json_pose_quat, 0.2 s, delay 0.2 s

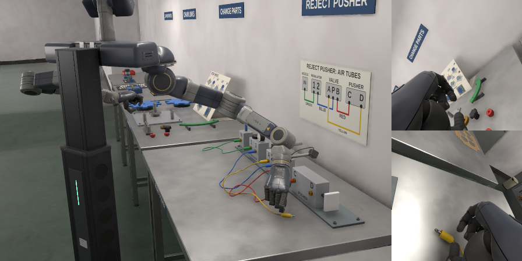R 113 -692 22, 0 0 -100, -93 -36 0, 11, tips 17 29 106, 17 65 108, 6 44 74, -10 41 66, -21 39 60. L 450 320 192, 61 0 -79, -75 31 -58, 11, tips 17 -29 106, 17 -65 107, 6 -43 74, -10 -40 66, -22 -39 60. Base. Camera -1034 -1298 631, 74 62 -25, 63 -77 -4
{"right": {"position": [0.113, -0.692, 0.022], "rotation": [0.002, -0.825, 0.565, 0.000], "gripper": 0.011, "thumb": [0.017, 0.029, 0.106], "index": [0.017, 0.065, 0.108], "middle": [0.006, 0.044, 0.074], "ring": [-0.010, 0.041, 0.066], "little": [-0.021, 0.039, 0.060]}, "left": {"position": [0.450, 0.320, 0.192], "rotation": [0.261, -0.555, 0.766, -0.191], "gripper": 0.011, "thumb": [0.017, -0.029, 0.106], "index": [0.017, -0.065, 0.107], "middle": [0.006, -0.043, 0.074], "ring": [-0.010, -0.040, 0.066], "little": [-0.022, -0.039, 0.060]}, "base": [0.000, 0.000, 0.000]}

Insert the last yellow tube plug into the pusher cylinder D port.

{"right": {"position": [0.113, -0.697, 0.008], "rotation": [0.002, -0.827, 0.562, 0.000], "ring": [-0.010, 0.040, 0.065]}, "left": {"little": [-0.021, -0.039, 0.060]}}
